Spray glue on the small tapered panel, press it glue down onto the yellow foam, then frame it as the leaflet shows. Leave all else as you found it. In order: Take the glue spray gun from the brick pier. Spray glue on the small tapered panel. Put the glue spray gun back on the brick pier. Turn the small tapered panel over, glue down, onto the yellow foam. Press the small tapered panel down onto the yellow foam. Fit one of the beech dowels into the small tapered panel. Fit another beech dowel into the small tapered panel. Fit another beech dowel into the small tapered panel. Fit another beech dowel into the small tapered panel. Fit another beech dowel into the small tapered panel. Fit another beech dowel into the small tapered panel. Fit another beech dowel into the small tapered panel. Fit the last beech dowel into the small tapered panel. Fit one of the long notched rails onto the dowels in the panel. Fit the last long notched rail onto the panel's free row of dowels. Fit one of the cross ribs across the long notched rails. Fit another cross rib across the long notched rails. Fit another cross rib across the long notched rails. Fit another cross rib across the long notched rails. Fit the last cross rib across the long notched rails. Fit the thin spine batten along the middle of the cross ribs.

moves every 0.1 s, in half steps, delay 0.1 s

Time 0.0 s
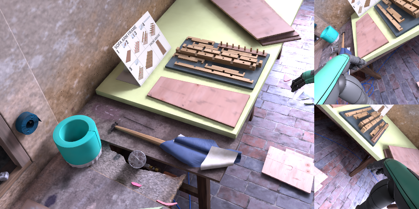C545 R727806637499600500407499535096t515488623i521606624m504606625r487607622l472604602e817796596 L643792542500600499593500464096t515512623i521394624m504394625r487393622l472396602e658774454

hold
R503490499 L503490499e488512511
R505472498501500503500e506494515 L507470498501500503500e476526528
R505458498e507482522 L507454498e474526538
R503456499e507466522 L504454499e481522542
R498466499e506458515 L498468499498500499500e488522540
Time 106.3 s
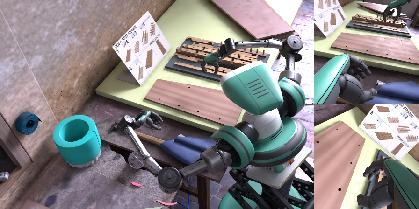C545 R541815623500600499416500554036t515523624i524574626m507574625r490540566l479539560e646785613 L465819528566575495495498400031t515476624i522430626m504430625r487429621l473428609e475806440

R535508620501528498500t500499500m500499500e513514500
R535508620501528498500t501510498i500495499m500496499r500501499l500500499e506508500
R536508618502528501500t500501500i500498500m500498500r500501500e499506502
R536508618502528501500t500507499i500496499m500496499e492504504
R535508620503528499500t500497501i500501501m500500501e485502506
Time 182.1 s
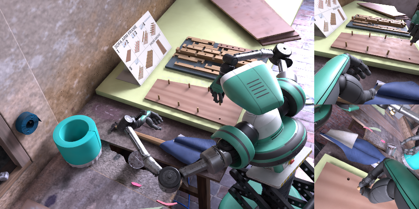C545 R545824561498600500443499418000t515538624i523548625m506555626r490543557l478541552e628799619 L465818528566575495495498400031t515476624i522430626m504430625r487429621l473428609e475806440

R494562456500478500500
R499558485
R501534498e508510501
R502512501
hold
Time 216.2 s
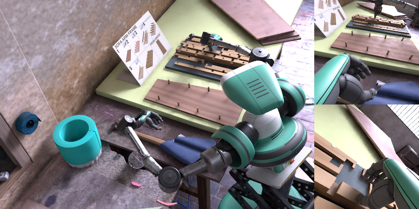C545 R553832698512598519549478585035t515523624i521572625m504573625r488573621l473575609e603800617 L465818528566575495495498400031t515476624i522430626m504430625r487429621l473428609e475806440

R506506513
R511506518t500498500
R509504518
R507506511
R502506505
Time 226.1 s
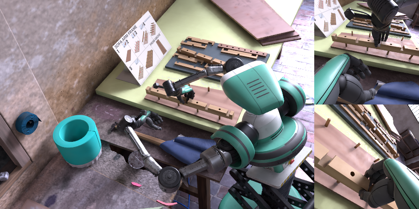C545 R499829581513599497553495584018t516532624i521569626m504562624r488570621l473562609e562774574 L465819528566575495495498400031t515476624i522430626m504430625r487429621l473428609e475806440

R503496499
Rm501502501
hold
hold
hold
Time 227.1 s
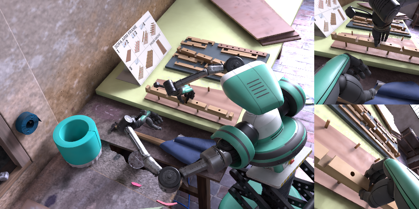C545 R499829581511599498554496584019t516532624i521569626m504562624r488571621l473562609e562774574 L465819528566575495495498400031t515476624i522430626m504430625r487429621l473428609e475806440

hold
R500500500
R500506500e498510506
R503510499e495514509
R503508499
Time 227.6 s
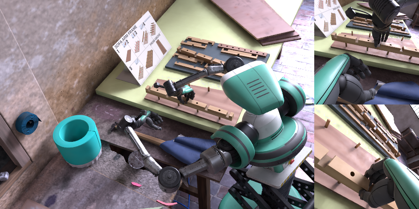C545 R499830580511599498554496584019t516532624i521569626m504562624r488571621l473562609e562776575 L465819528566575495495498400031t515476624i522430626m504430625r487429621l473428609e475806440

R501504498
hold
hold
R502496501
hold
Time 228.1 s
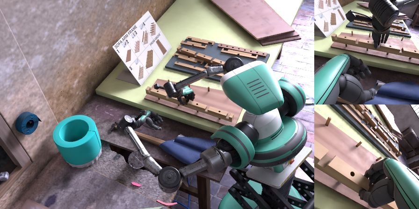C545 R499832580511599498554495584019t516532624i521569626m504562624r488571621l473562609e562776575 L465819528566575495495498400031t515476624i522430626m504430625r487429621l473428609e475806440

hold
hold
R501506498
R501516498
R501522498e495520509
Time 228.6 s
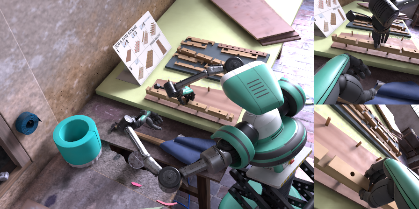C545 R499833580511599498554495584019t516532624i521569626m504562624r488571621l473562609e562777576 L465819528566575495495498400031t515476624i522430626m504430625r487429621l473428609e475806440

R501520498e494522511
R502520501e495520509
R502516501e496516507
R503510499
hold
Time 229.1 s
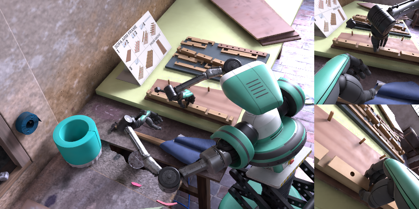C545 R499839580512599498554495584019t516532624i521569626m504562624r488571621l473562609e561782578 L465818528566575495495498400031t515476624i522430626m504430625r487429621l473428609e475805440

hold
hold
R501502498t500517495i499485496m500502501r499496499
Rt500506499i500495499m500501501r500499500
Rt500499500i500501500m500501500r500501500
Rt500499500i500501500m500501500r501501500l500502500
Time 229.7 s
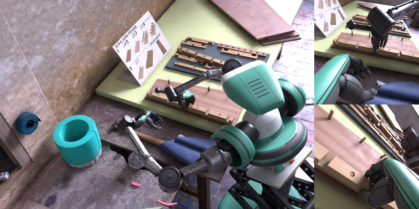C545 R499839580512599498554495584020t516531624i521569626m504562625r488571621l473562609e561782578 L465819528566575495495498400031t515476624i522430626m504430625r487429621l473428609e475805440

R500500500t500498500i500502500m500503500r500502500l500503500
Rt500498500i500502500m500503500r500502500l500504500
Rt500493500i500505500m500508501r500506500l500508500
Rt500493500m500510501r500505500l500509500
Ri500502500m500510501r500503500
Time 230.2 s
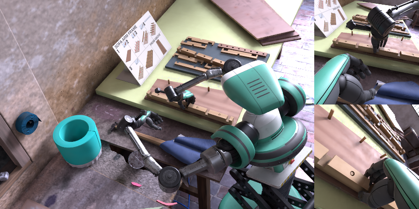C545 R499839580512599498554495584030t516526624i521574626m504567625r488576621l473569609e561782578 L465819528566575495495498400031t515476624i522430626m504430625r487429621l473428609e475805440

R500500500t499497500i500498499r499499500l500504501
Rm500501500r499497500
R501498498m500498500r499496500
R500492500i500499500r500496500
R500474500r500498500e501478490
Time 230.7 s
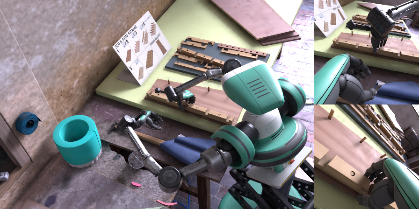C545 R499839580512599498554495584037t515522624i521573625m504573625r487574621l473575610e561782578 L465819528566575495495498400031t515476624i522430626m504430625r487429621l473428609e475805440

R503456503e505466487
R509436516e514452490
R517426536500502500500e527450503
R535444571501502503500e543464542
R550474602501502504500e557488581
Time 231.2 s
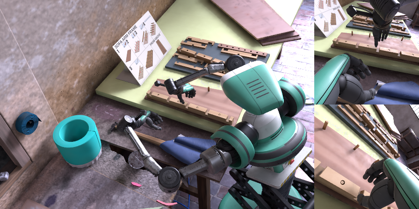C545 R501825585511599498555495584036t515522624i521572625m504572625r487573621l473575610e567771580 L465818528566575495495498400031t515476624i522430626m504430625r487429621l473428609e475806440

R558492619501504504500
R560496620501504504500
R561494618501504504500
R561494618
R561494618501502503500e565498546
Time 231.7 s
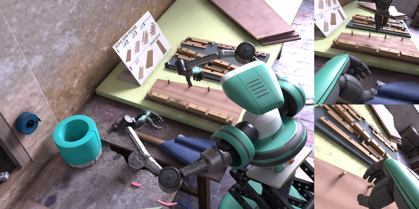C545 R517823616506600498557498582036t515521624i521572625m504572625r487573621l473575610e585771599 L465819528566575495495498400031t515476624i522430626m504430625r487429621l473428609e475806440

R559494618502504505500e564496537
R559494618502504505500e558502533
R561494618501504504500e553506529
R561496618501504504500e548512527
R561494618e542510521
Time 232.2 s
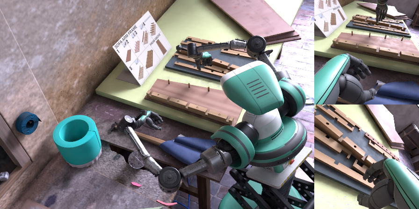C545 R532822647502600498560500580036t515521624i521572625m504572625r487573621l473575610e600772608 L465819528566575495495498400031t515476624i522430626m504430625r487429621l473428609e475806440

R559498618502502505500
R555504612502502505500
R540530579501502503500
R521550543501502503500
R507540515
